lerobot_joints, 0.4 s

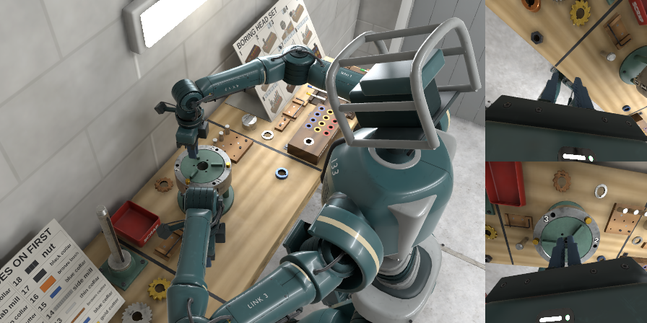R joints 92 4 -90 64 -89 91 -141, 531 16 193, 1 0 -100, 34 -94 0, 7. L joints 118 72 -114 135 -83 85 93, 316 264 200, 1 -1 -100, 53 -85 1, 30. Torso joints 387. Base. Camera -70 725 1219, 35 -55 -76, -85 -53 0
{"right_j1.pos": 92.0, "right_j2.pos": 4.3, "right_j3.pos": -89.7, "right_j4.pos": 63.9, "right_j5.pos": -88.8, "right_j6.pos": 91.2, "right_j7.pos": -140.6, "right_grip.pos": 6, "left_j1.pos": 117.9, "left_j2.pos": 72.0, "left_j3.pos": -114.4, "left_j4.pos": 135.5, "left_j5.pos": -82.7, "left_j6.pos": 85.3, "left_j7.pos": 93.4, "left_grip.pos": 27, "t1.pos": 386.9, "forward.pos": 0.0, "left.pos": 0.0, "turn_left.pos": 0.0}

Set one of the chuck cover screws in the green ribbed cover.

{"right_j1.pos": 90.7, "right_j2.pos": 2.3, "right_j3.pos": -90.3, "right_j4.pos": 61.7, "right_j5.pos": -89.5, "right_j6.pos": 90.0, "right_j7.pos": -150.7, "right_grip.pos": 0, "left_j1.pos": 118.0, "left_j2.pos": 73.3, "left_j3.pos": -114.5, "left_j4.pos": 135.8, "left_j5.pos": -83.0, "left_j6.pos": 86.1, "left_j7.pos": 92.2, "left_grip.pos": 27, "t1.pos": 386.8, "forward.pos": -0.2, "left.pos": 0.0, "turn_left.pos": 0.0}
